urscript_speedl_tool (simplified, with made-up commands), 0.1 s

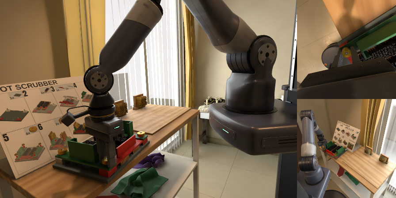R -130 260 466, -1 100 0, -76 -1 65, 27. Base. Camera 314, -1 20 98, 100 6 0

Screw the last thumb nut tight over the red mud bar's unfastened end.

speedl(in_tool([0.001, 0.001, 0.000, 0.05, -0.05, 0.53]), a=5)
rq_move(157)
set_base([0.000, 0.000, 0.00])
